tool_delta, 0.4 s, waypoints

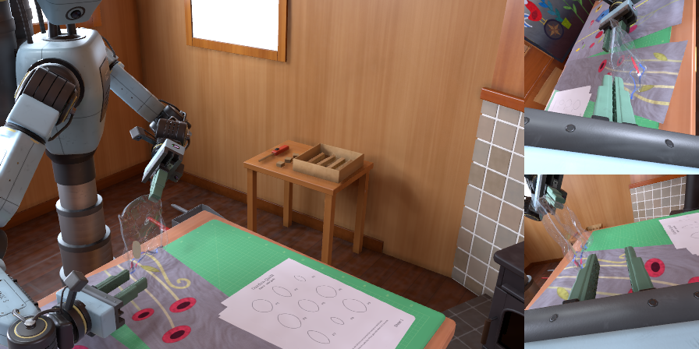R -233 590 821, 54 3 84, 84 0 -54, 34. L -223 522 1036, -3 30 -95, -56 79 27, 2. Camera 661, 0 42 91, 100 -1 0

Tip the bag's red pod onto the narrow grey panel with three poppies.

L504486493505500555498
